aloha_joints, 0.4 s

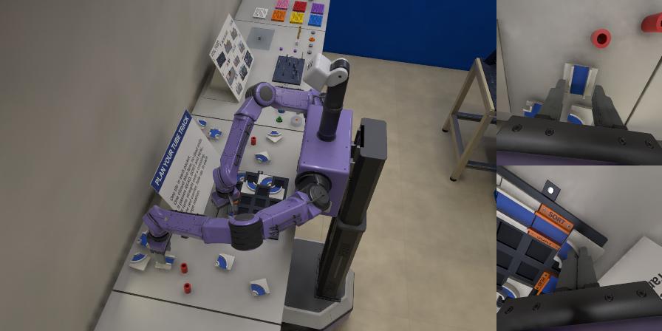R joints 118 -20 61 79 -33 -72 147, 377 171 68, 0 0 -100, 71 70 0, 6. L joints 122 52 36 85 -44 -78 40, 548 395 60, 0 0 -100, 0 100 0, 44. Torso joints 697. Base. Camera 128 1169 1425, 11 -68 -73, -98 -20 3
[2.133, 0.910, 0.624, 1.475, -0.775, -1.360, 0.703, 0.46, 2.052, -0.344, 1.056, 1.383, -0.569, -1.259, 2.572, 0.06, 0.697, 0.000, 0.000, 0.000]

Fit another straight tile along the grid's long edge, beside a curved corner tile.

[2.087, 0.895, 0.621, 1.458, -0.795, -1.306, 0.684, 0.46, 2.029, -0.352, 1.038, 1.375, -0.589, -1.239, 2.546, 0.00, 0.697, 0.000, 0.000, 0.000]
